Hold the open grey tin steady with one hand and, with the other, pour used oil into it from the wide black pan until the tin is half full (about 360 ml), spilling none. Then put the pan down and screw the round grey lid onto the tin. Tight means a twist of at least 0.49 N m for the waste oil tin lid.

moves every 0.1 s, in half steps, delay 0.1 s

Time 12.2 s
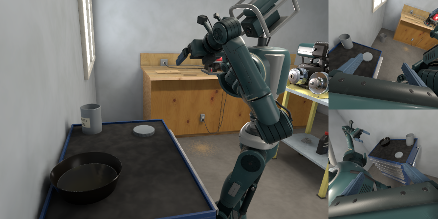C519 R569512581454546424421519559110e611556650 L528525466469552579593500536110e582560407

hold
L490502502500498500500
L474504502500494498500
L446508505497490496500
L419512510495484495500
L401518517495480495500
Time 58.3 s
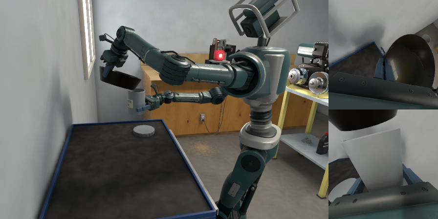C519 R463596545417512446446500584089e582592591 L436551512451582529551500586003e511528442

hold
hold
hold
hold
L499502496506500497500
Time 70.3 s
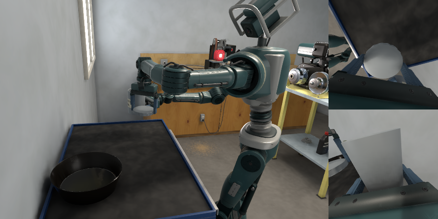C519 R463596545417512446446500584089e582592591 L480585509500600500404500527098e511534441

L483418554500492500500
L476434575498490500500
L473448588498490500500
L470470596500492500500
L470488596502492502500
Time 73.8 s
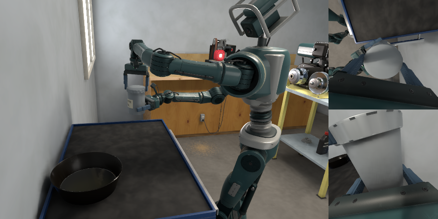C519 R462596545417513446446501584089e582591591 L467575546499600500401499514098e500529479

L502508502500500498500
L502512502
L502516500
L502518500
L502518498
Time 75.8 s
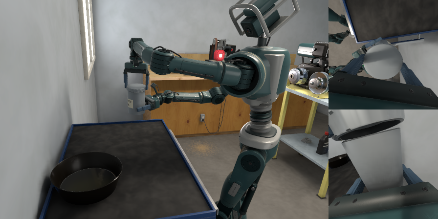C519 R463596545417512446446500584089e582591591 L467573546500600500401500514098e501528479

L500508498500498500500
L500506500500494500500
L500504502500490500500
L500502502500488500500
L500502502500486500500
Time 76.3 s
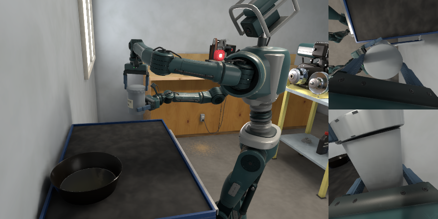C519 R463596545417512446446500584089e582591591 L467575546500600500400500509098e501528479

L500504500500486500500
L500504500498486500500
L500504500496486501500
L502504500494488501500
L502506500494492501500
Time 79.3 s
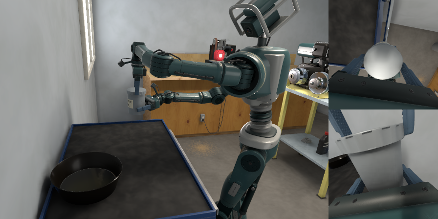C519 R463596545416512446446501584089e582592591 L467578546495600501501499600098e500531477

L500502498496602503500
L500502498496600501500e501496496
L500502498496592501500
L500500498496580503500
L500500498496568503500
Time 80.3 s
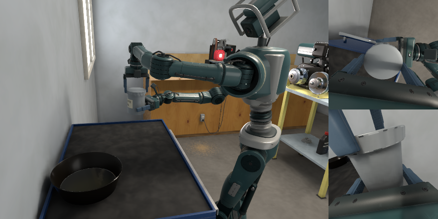C519 R462596545415512448448500585089e582592591 L467578546500600506598499518098e500532476

L502500498498534500500
L502500500498520500500
hold
L502500498
hold
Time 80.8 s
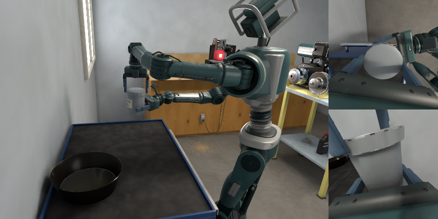C519 R462596545415512449449500586089e582592591 L467578546500600506600500502098e500532476

hold
hold
hold
hold
hold
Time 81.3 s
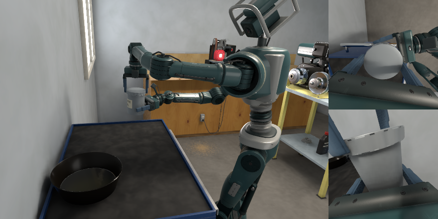C519 R462596545415512449448500586089e582592591 L467578546500600507600500502098e500532476

hold
hold
hold
hold
L502500500498508500512
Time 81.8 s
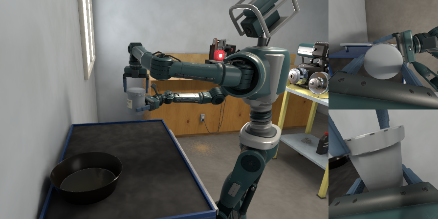C519 R462596545415512449448500586089e582592591 L467578546500600507600500502098e500532476

hold
hold
hold
hold
L500498500500498500500
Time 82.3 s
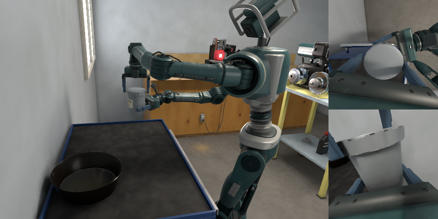C519 R463596545417512446446500584089e582592591 L467579546500600506600500498110e500532476

L500500500502492502500
L500502502511480502500
L501504504519466503500
L501504506525454504500
L499504506530448507500
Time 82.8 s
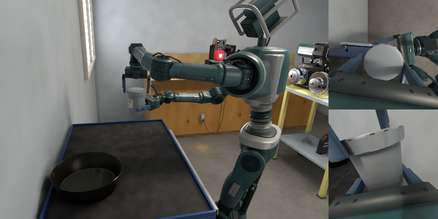C519 R463596545417512446446500584089e582592591 L467579547497599514599501517110e501534470

L497504507534446510500
L495504507535448514500
L495502505534448519500
L494502503530448521500
L494500501526452520500e509504470
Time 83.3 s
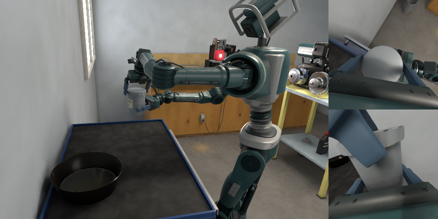C519 R463596545417512446446500584089e582592591 L466580548471589535579501562110e504538457

L494500501521460517500
L496500501516472511500
L498500500507486507474
L498500500503494504500
hold
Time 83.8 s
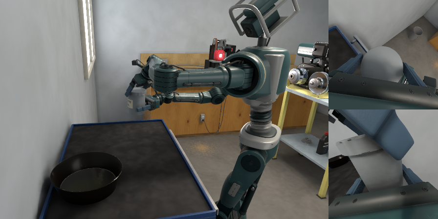C519 R463596545417512446446500584089e582592591 L464580548452580536560500580101e504539455

hold
hold
hold
hold
hold
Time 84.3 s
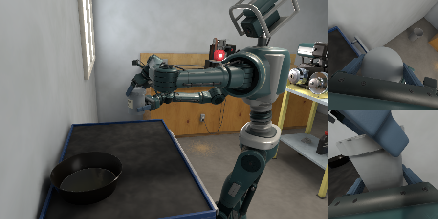C519 R463596545417512446446500584089e582592591 L464580548451580536559500581099e504539455

hold
hold
R500498500500500500521
hold
R500500500 L500498500
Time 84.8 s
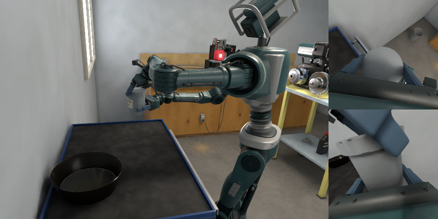C519 R463595545417512446446500584096e582591591 L464581548452580536559500581099e504539455

hold
hold
hold
hold
R502500502
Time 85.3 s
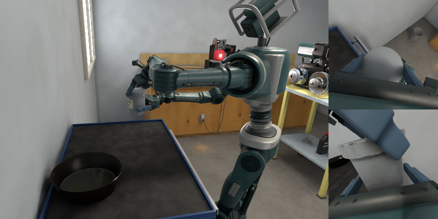C519 R463596545417512446446500584110e582592591 L464581548451580536559500581099e504539455

R507500503
R520498511
R534494523 L495496495
R553490536 L480496479500496500500
R568484541 L463494462500490500500
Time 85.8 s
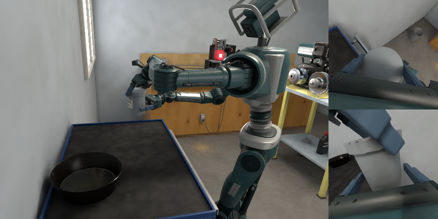C519 R468595548417512446446500584110e588595598 L463580547451580536559500581099e505539454

R573474544 L443492443500486500500
R568464543 L429490429500484500500
R554464533 L419492421500482500500
R536470522e518506513 L419494419500480500500e512494476
R518480513e514504508 L419498419500480502500e511494480
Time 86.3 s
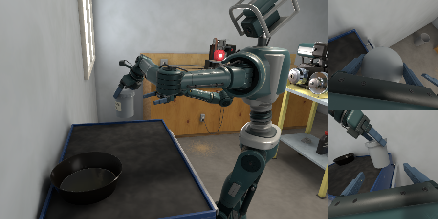C519 R484588559417513446446500584110e601601608 L446579530447580529547500588099e508539446

L419504421500482502500e508498486
L419512421500480500500
L422518422500480500500
L427520427500482500500
L434524434500484500500
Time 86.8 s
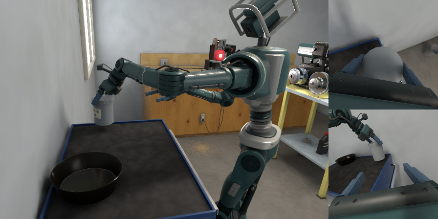C519 R486586560417513446446500584110e601601608 L425583509443580519531500595099e509540445

L451528454500488500500
L471532473
L490528490
L500520498
L502512502
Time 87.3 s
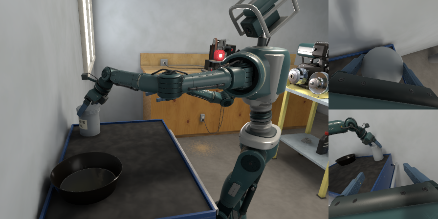C519 R486586560417512446446500584110e601601608 L416591499442580515524500597099e508543447

L502508502500498500500
hold
hold
hold
L502512502500500500511
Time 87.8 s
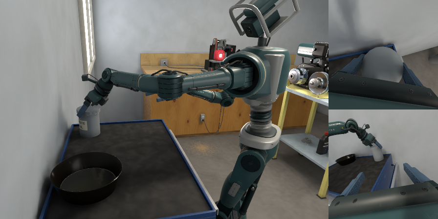C519 R486586560417512446446500584110e601601608 L416591499441580514523500597099e508543447

R500500500
hold
L500500500
hold
hold
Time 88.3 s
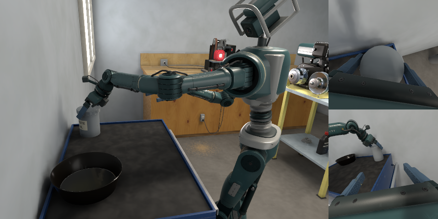C519 R486586560417512446446500584110e601601608 L416592499441580514524500597110e508543447

L504496499
L512484498
L523468494
L541452491
L555442489
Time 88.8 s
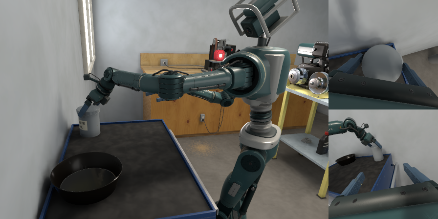C519 R486586560417512446446500584110e601601608 L419587498441580514523500597110e510541442

L563436489
L565438491
L552452493
L534470496
L516488497
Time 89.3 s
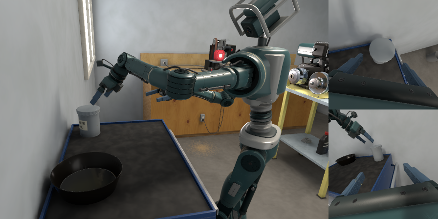C519 R486586560417512446446500584110e601601608 L434572496441579514524500597110e517538433

hold
L500500500
hold
hold
hold
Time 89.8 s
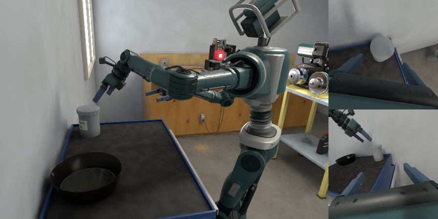C519 R486586560417512446446500584110e601601608 L435572496441580514524500597110e517538433

L498500502
hold
hold
hold
hold
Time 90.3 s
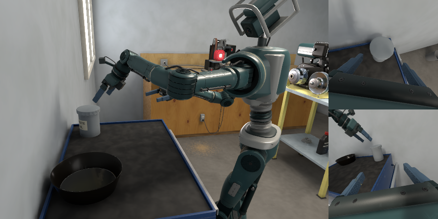C519 R486586560417512446446500584110e601601608 L435572496441580514524500597110e517538433

hold
hold
hold
hold
hold
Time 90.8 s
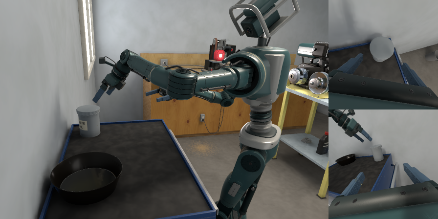C519 R486586560417512446446500584110e601601608 L435572496441580514524500597110e517538433

hold
hold
hold
hold
hold
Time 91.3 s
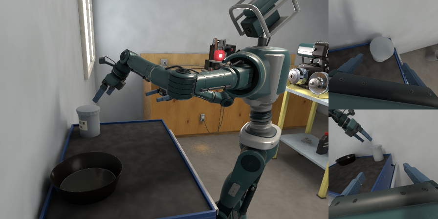C519 R486586560417512446446500584110e601601608 L435572496441580514524500597110e517538433

hold
hold
hold
hold
hold
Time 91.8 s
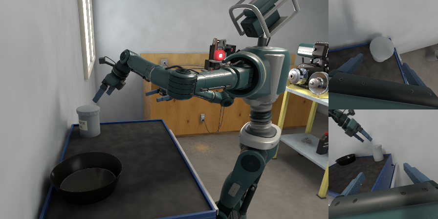C519 R486586560417512446446500584110e601601608 L435572496441580514524500597110e517538433

done
